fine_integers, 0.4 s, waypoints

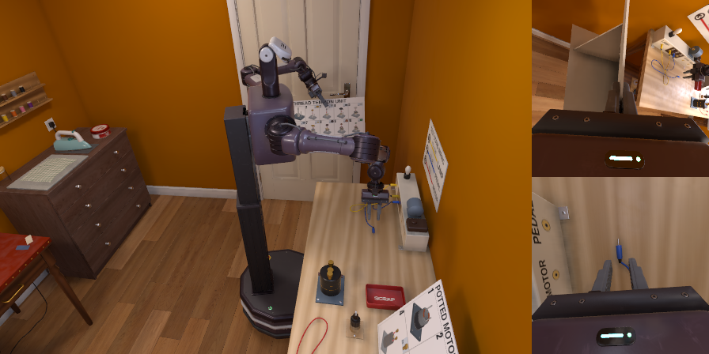R 438 -237 67, -8 -30 -95, -97 25 0, 26. L 366 479 301, 46 -49 -74, -12 -86 50, 3. Base. Camera 29 -1349 1095, -3 83 -56, 99 -4 -11
43820,-23674,6718,17577,-22759,2817,2639,36599,47880,30147,25167,228,6667,286,0,0,0

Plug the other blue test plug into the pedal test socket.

43505,-25120,1517,17576,-22772,2820,2639,36574,47833,30245,25127,236,6676,11,5,-1,-1
